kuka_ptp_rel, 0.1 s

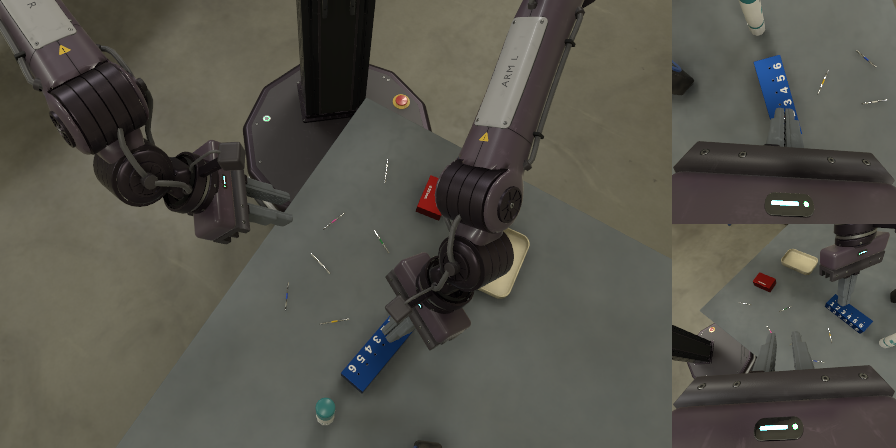R joints 103 58 -108 92 -52 42 -134, 536 -179 167, 1 71 -71, 100 -1 1, 20. L joints 93 -6 -131 36 -35 40 87, 689 -46 45, 14 -40 -91, -94 -34 0, 1. Torso joints 726. Camera 884 -172 933, -38 7 -92, 15 99 2

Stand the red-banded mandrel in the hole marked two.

L: PTP_REL {A1 -0.41, A2 -0.30, A3 -0.22, A4 -0.69, A5 0.15, A6 0.21, A7 -0.06}
L: GRIP(0.0)
